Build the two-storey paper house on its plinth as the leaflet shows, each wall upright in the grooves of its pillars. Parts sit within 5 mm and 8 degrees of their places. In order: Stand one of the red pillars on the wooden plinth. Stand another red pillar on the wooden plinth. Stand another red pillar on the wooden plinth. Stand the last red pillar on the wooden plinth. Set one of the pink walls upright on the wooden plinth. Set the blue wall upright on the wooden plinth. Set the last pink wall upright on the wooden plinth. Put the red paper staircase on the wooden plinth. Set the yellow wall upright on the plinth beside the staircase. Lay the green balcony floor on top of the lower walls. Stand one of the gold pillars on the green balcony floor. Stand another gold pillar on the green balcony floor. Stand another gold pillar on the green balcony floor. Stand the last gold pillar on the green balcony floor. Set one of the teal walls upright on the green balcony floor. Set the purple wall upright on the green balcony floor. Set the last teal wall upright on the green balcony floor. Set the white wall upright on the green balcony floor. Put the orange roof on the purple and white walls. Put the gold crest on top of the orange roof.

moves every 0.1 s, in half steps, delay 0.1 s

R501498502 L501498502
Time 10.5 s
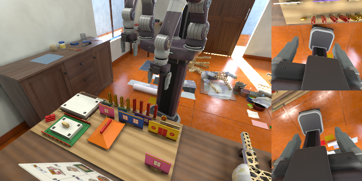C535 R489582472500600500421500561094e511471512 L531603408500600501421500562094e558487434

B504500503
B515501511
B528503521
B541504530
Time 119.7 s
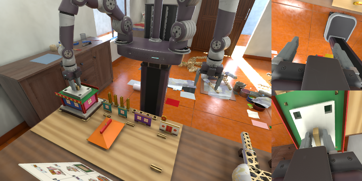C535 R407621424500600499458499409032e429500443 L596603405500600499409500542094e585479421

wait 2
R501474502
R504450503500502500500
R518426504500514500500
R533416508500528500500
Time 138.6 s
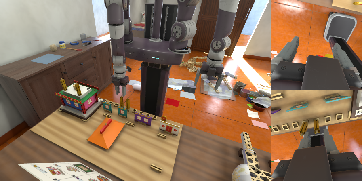C535 R477631422500600499409500542037e477504425 L596603405500600499409500542094e585479421

R499542503500498500500
R500550500
R500544500
R499528503
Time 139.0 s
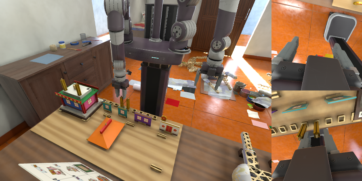C535 R477638422500600500409500541037e477511422 L596603405500600499409500542094e585479421

R498510501
hold
hold
R499498503499500498463
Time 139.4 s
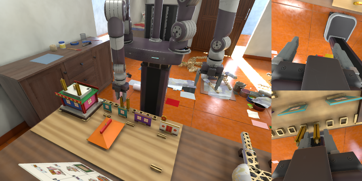C535 R477642422500600499409500541037e477515421 L596603405500600499409500542094e585479421

hold
hold
hold
hold
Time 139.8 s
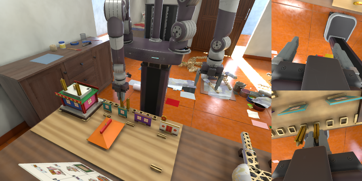C535 R477642422500600499409501541015e477515421 L596603405500600499409500542094e585479421

hold
R500472500
R500442500
R496406502
R489384505501500502500
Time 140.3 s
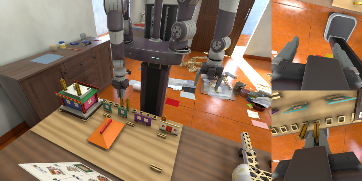C535 R477634421500600499409501541015e477509423 L596603405500600500409500542094e585479421

R463388510
R435406518
R412422521
R396434522
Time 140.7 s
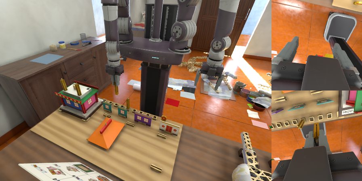C535 R468611424500600498409500541015e472488436 L596603405500600499409500542094e585479421

R383444526
R375450528
R370456531
R367464530504502503500
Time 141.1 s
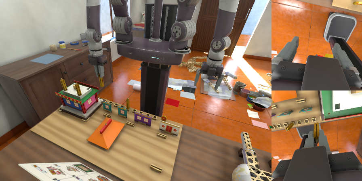C535 R443600428501600498409501541015e458478450 L596603405500600499409500542094e585479421

R367474530
R366482528
R369496529
R373514529
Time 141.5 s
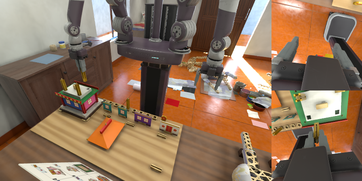C535 R415595434501600499409501542015e445478458 L596603405500600499409500542094e585479421

R399530523
R440540515
R474532507
R493514504499500503500
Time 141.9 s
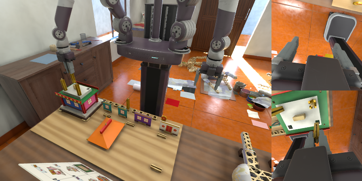C535 R398602438500600500409500542015e432486459 L595603405500600499409500541094e585479421

hold
hold
hold
R500500500
hold
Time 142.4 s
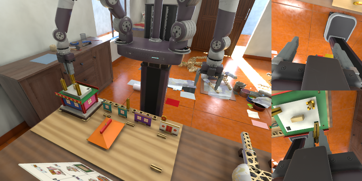C535 R397602438499600499409500542015e431487458 L596603405500600499409500541094e585479421

R502504499
R503508501
R501510502
R501508502
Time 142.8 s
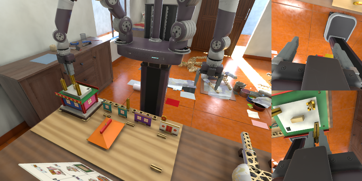C535 R397604438499600500409500542015e430488458 L596603405500600499409500542094e585479421

R501510502
R501510502
R501512502
R501510502
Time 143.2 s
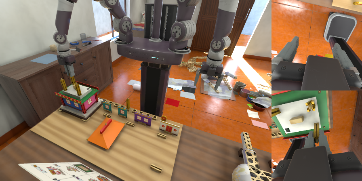C535 R397606438499600499409500542015e429490457 L596603405500600499409500542094e585479421

R500510500
R500510500
R501510502
R501508502
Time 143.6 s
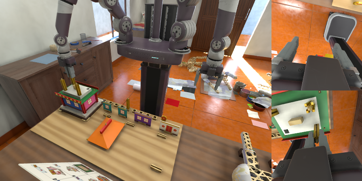C535 R397609438499600500409500542015e428492456 L596603405500600499409500542094e585479421

hold
R501500502500500500519
hold
R500500500
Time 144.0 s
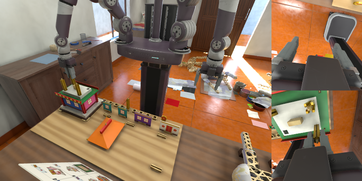C535 R397610438499600500409500542034e428492456 L596603405500600499409500542094e585479421

hold
hold
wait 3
R503498501
hold
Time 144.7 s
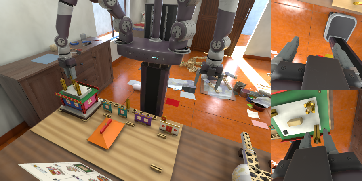C535 R397610438499600500409500542034e428492456 L596603405500600499409500542094e585479421

hold
R501494502
R501472502
R504446500
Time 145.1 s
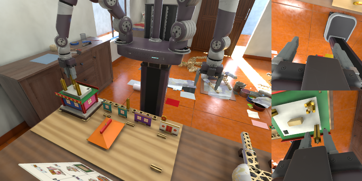C535 R397609438499600500409500542034e429491457 L595603405500600499409500542094e585479421

R516422496
R535414493
R571446486
R605488477
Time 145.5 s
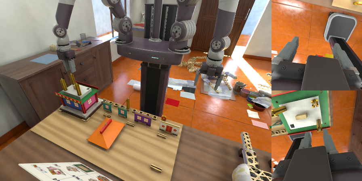C535 R401595437499600499409499542034e436482460 L595603405500600499409500542094e585479421

R621518474
R621530474501500497503
R620536474
R618540475
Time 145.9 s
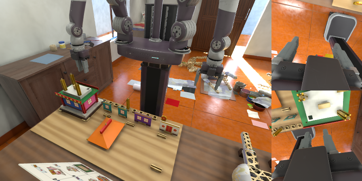C535 R427597431499600500409499542037e451478453 L596603405500600499409500542094e585479421

R618542475
R618546475
R618548475
R615550474
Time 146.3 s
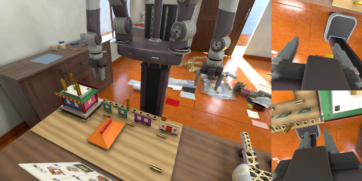C535 R449606426499600500409499542037e459482445 L596603405500600499409500542094e585479421

R613554475
R612558476
R605562477
R595564478
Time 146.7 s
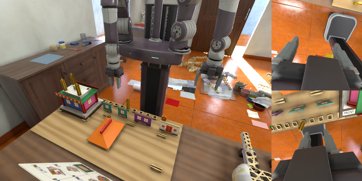C535 R473617421500600500409500542037e474491432 L596603405500600499409500542094e585479421

R567554481497498499500
R538540487
R517518494
R505504497
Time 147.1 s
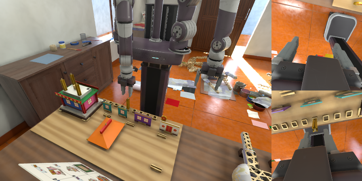C535 R488629418500600500409500541037e487503426 L596603405500600500409500542094e585479421

Re496506536
R500498500500500500500e497504529 Le502500499
hold
hold
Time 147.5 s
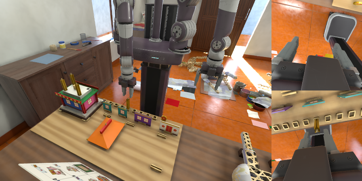C535 R489630417500600499409501541037e486504430 L596603405500600499409500542094e585479420

hold
hold
hold
R496500502
hold
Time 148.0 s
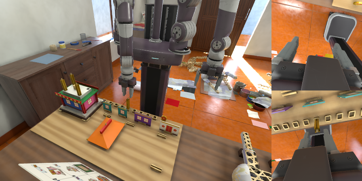C535 R489630417500600499409500541037e486504431 L596603405500600499409500542094e585479420

hold
hold
R498522501
R498542501
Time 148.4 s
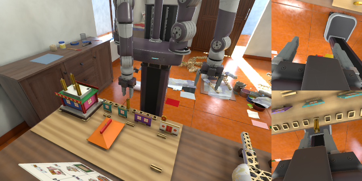C535 R488630417500600499409500541037e486504431 L596603405500600499409500542094e585479420

R498552501
R498546501
R499528503
R499510503
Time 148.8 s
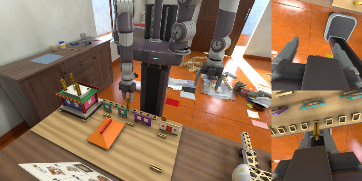C535 R488641417500600500409500541037e487515426 L596603405500600499409500542094e585479421

hold
hold
R500498500500500500463
hold
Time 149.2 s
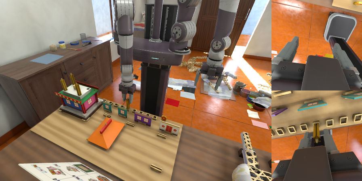C535 R488642417500600499409500541037e487515426 L596603405500600499409500542094e585479421

hold
hold
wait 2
R499478503
R495452503
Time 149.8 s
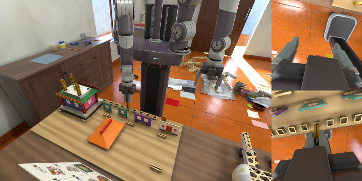C535 R488641417500600500409500541015e487515426 L596603405500600499409500542094e585479421

R473428505
R448414509e455422548
R424412514
R410418517
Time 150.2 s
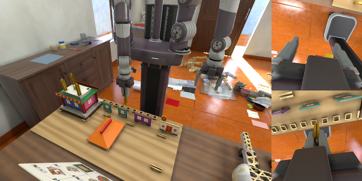C535 R483628417500600499409501541015e482502433 L596603405500600500409500542094e585479421

R401424517
R398430516
R394434516
R390438518
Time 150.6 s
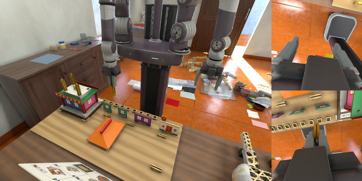C535 R461610421501600499409501541015e466486447 L596603405500600499409500542094e585479421

R387444520
R386454518
R386472518
R392490517
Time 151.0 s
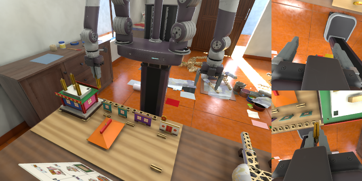C535 R440600424501600499409501541015e458482454 L596603405500600499409500542094e585479421

R426514513
R461530507
R486524503
R496508502
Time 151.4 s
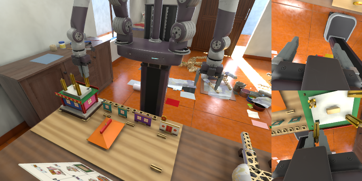C535 R424602426500600500409500541015e448486453 L595603405500600499409500541094e585479421

hold
hold
hold
hold
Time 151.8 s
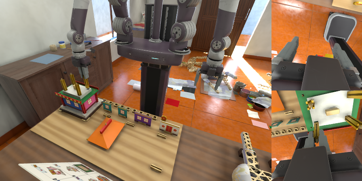C535 R424603426500600500409500541015e448486453 L596603405500600499409500542094e585479421

R500500500
R500504500
R501506502
R501508502
R501510502
